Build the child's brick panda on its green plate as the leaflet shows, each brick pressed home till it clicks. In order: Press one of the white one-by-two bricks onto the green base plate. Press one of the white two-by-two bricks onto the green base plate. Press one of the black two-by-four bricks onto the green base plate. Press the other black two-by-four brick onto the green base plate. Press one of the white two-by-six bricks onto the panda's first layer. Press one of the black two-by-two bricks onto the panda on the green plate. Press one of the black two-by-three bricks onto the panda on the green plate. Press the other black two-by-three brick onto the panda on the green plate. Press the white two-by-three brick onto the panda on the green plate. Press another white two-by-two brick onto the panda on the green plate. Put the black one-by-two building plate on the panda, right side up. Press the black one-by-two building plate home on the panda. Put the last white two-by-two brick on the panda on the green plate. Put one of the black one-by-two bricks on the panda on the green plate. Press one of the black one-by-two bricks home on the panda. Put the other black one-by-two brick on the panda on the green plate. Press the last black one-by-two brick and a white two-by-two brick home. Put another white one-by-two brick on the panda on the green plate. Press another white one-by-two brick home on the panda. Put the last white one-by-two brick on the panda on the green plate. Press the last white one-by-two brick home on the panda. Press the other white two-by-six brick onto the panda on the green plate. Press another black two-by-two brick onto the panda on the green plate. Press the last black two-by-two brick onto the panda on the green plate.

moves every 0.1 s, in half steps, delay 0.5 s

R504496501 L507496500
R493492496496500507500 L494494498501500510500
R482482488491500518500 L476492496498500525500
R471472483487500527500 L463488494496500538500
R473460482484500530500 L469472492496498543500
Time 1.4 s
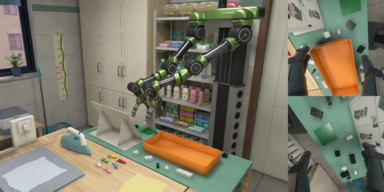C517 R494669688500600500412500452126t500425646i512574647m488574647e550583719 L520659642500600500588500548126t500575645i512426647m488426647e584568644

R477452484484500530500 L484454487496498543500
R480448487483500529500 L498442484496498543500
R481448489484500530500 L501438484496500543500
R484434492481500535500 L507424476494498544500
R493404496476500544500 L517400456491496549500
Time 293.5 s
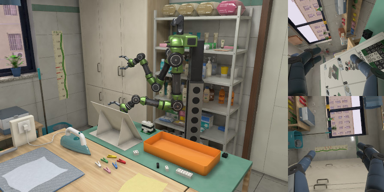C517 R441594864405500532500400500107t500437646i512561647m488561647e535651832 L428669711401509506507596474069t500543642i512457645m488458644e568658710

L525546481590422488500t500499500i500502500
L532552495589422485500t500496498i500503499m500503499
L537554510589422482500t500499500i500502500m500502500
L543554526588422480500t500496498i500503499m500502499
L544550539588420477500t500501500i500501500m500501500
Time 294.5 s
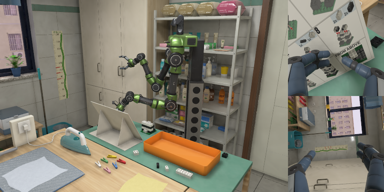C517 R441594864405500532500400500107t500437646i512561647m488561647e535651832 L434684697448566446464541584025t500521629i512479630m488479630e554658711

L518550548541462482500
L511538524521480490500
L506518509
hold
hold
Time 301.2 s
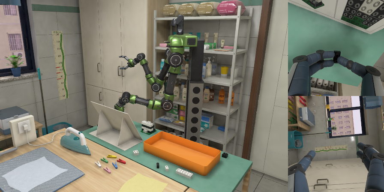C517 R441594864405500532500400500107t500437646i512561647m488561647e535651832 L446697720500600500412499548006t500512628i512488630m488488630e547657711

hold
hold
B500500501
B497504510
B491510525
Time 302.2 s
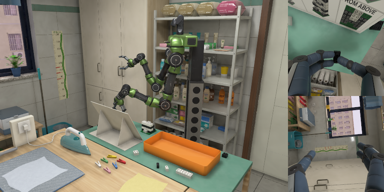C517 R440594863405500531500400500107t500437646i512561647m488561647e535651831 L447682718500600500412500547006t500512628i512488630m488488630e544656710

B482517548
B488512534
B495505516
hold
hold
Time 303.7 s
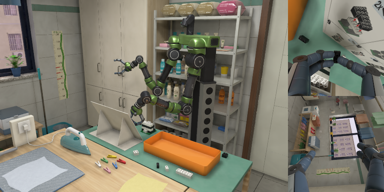C517 R434594798400500501500400500107t500437646i512561647m488561647e533651797 L485682663500600500402500518006t500512628i512488630m488488630e579656684

L505478503500518500500
L506472506500534500500i500503499m500503499
L509476508499548502500
L512482511499558502500
L513486513500564500500
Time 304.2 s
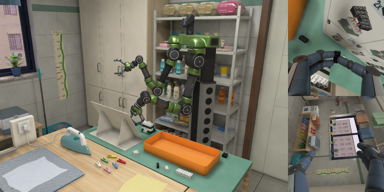C517 R434594798400500501500400500107t500437646i512561647m488561647e533651797 L484682663500600500402500518006t500512628i512488630m488488630e579656684

L513490513500568500500
L514494514499568502500
L516496513495566511500
L516496513492562523500
L516498513488558533500
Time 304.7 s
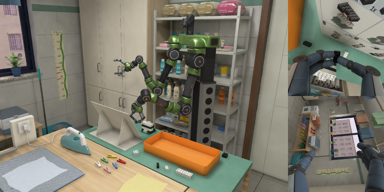C517 R434594798400500501500400500107t500437646i512561647m488561647e533651797 L486678664499600499410500544006t500511628i512488631m488488631e577656683

L516500513486556536500
L516500513480554537500
L514500512477554535500
L514500512473554533500
L514500512473556530500
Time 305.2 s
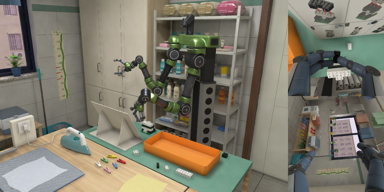C517 R434594798400500501500400500107t500437646i512561647m488561647e533651797 L488676667493600497443498582006t500511628i512488631m488488631e577656682

L516500513469556528500
L516500513467556524500
L516500513464554522500
L516500513462554518500
L514500514460554517500
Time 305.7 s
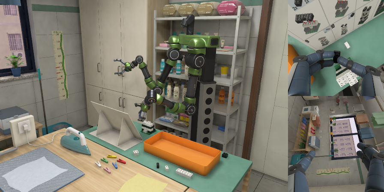C517 R434594798400500501500400500107t500437646i512561647m488561647e533651797 L491676670464593491483503599006t500511628i512488631m488488631e588658686

L514500514457554514500
L514500514456552512500
L516500513454550508500
L516498513453550505500
L516500513453550505500
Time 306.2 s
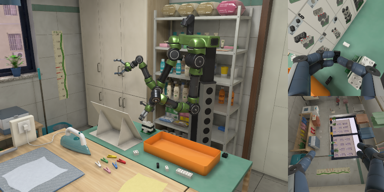C517 R434594798400500501500400500107t500437646i512561647m488561647e533651797 L493676672443581489523529593006t500511628i512488631m488488631e596658690

L514498514453550502500
L514498514451550498500
L514498514451550494500
L513498513451548494500
L513498513451548494500
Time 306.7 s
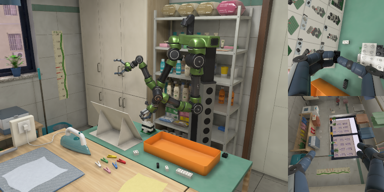C517 R434594798400500501500400500107t500437646i512561647m488561647e533651797 L496676675432572488552559562006t500511628i512488631m488488631e602658691

L513500513451548494500
L514500514452548492500
L514498514452548492500
L513498513453548491500
L513498513453550488500
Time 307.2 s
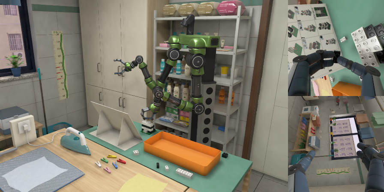C517 R434594798400500501500400500107t500437646i512561647m488561647e533651797 L498676679428569489568573513006t500511628i512488631m488488631e606658691

L514498512455550484500
L514498512455550482500
L511498512457548478500
L511498512459550475500
L511498512463550473500
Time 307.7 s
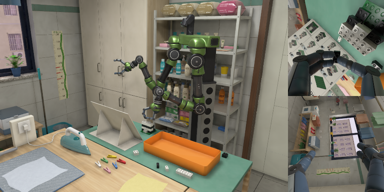C517 R434594798400500501500400500107t500437646i512561647m488561647e533651797 L501676682429569491567563461006t500511628i512488631m488488631e609657689

L511498512465552474500
L511496512466554475500
L511496512467554473500
L511496512470554470500
L508498513473554468500
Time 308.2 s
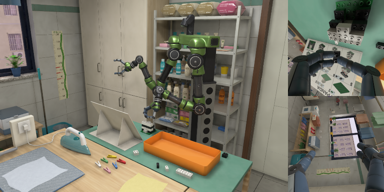C517 R434594798400500501500400500107t500437646i512561647m488561647e533651797 L504676685438578493548530417006t500511628i512488631m488488631e609657687

L508500510478554464500
L508500510481552461500
L508502510482552459500
L508504510484554458500
L508508510489556459500
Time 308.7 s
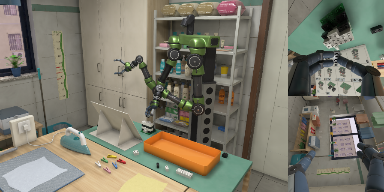C517 R434594798400500501500400500107t500437646i512561647m488561647e533651797 L506676687452588494516502401006t500511628i512488631m488488631e607657686

L508512510491556463500
L509524511493554474500
L511536509494550487500
L510542507498536496500
L507540504500520500500
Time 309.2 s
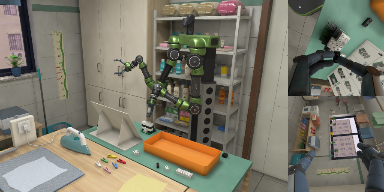C517 R434594798400500501500400500107t500437646i512561647m488561647e533651797 L508676690478597495473489404006t500511628i512488631m488488631e601658688

L503526502
hold
hold
L503500499
hold
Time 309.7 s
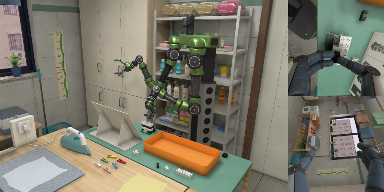C517 R434594798400500501500400500107t500437646i512561647m488561647e533651797 L510682692495600494437492423006t500511628i512488631m488488631e602658688

hold
hold
hold
hold
hold
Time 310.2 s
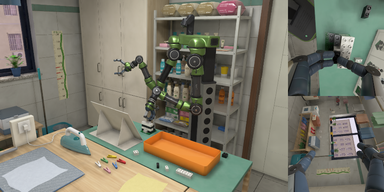C517 R434594798400500501500400500107t500437646i512561647m488561647e533651797 L510686693495600494435492425006t500511628i512488631m488488631e604658688

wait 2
L499500497501498503500
L498502496504496505500
L499504497
L500506500i500504498m500504498
L502508501
L502510501
L503510499
L503514499
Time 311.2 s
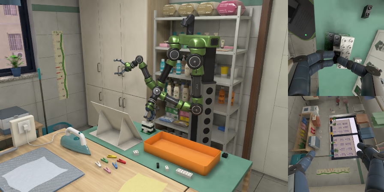C517 R434594798400500501500400500107t500437646i512561647m488561647e533651797 L509686692493600495436492424006t500511628i512488631m488488631e605658687

L503518499
L503522499
hold
hold
L503510499
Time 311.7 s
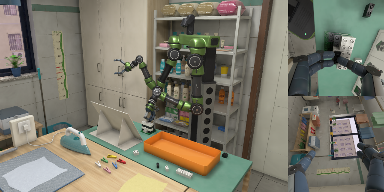C517 R434594798400500501500400500107t500437646i512561647m488561647e533651797 L509687692492600496436492423006t500512628i512488630m488488630e605658687

L501508498
L501506498
hold
hold
L503504499t500498499i500502499m500502499
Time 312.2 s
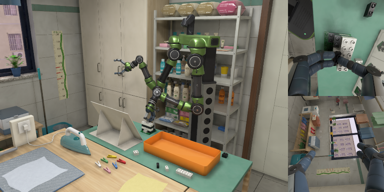C517 R434594798400500501500400500107t500437646i512561647m488561647e533651797 L509689692492600496436492423006t500512628i512489629m488489629e606658687

L503500499t500501500i500501500m500501500
Lt500502500i500499500m500499500
L503500499t500503500i500497500m500497500
hold
L503496499
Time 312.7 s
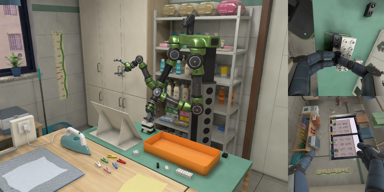C517 R434594798400500501500400500107t500437646i512561647m488561647e533651797 L509689692492600496436492423006t500512628i512489630m488488630e606658687

L502488501
L502478501i500499500m500499500
L502474501t500502501i500498500m500498500
L501476498i500498501m500498501
L501484498t500502502
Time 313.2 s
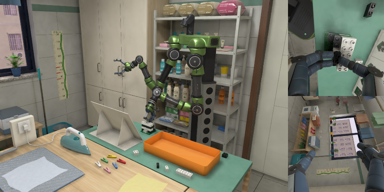C517 R434594798400500501500400500107t500437646i512561647m488561647e533651797 L509689692492600496436492423011t500514627i512486630m488486630e606658687

hold
hold
hold
Lt500496500i500504500m500504500
Lt500495500i500505500m500505500
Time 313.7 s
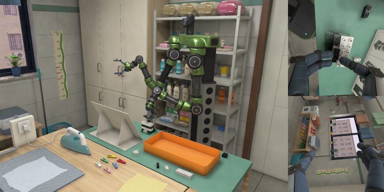C517 R434594798400500501500400500107t500437646i512561647m488561647e533651797 L509684692492600496436492423015t500516628i512484630m488484630e604658688

Lt500495500i500505500m500505500
Lt500495500i500505500m500505500
Lt500495500i500505500m500505500
Lt500495500i500505500m500505500
Lt500495500i500505500m500505500
Lt500497499i500502499m500502499
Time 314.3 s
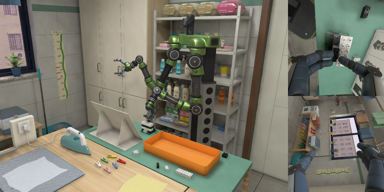C517 R434594798400500501500400500107t500437646i512561647m488561647e533651797 L509684692492600496436492424009t500514630i512487631m488487631e604658688

Lt500491494i500507496m500507496
Lt500485488i500512492m500512492
Lt500482485i500515491m500515491
Lt500488491i500511494m500511494
L503500499501500498500t500495497i500505498m500505498
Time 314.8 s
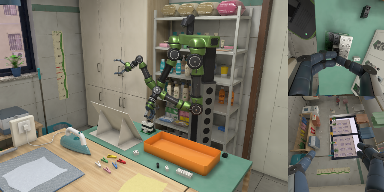C517 R434594798400500501500400500107t500437646i512561647m488561647e533651797 L509684692492600496436492424000t500507630i512494631m488494631e604658688

L503506502506500492500t500501502i500500501m500501501
L503514502507500486500t500503503i500498502m500498502
L503518502507500486500t500505503i500497502m500497502
L503518499
L503516499t500503501
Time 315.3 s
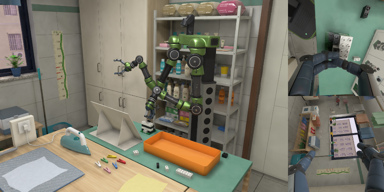C517 R434594798400500501500400500107t500437646i512561647m488561647e533651797 L509684692492600496436492424000t500500624i512499628m488499628e604658688

L503520499t500499499i500501500m500501500
L503520499t500491494i500507496m500507496
Lt500485488i500512493m500512493
L502512497i500512494m500512494
L501502498
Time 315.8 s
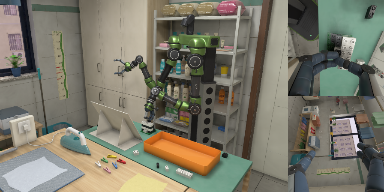C517 R434594798400500501500400500107t500437646i512561647m488561647e533651797 L510686693500600500436500423000t500503627i512497629m488497629e601658689

L497482501t500488492
L494462506t500493496i500506498m500506498
L483456515t500497500i500502500m500502500
L477464521t500502503i500499502m500499502
L482480517t500504504i500497502m500497502
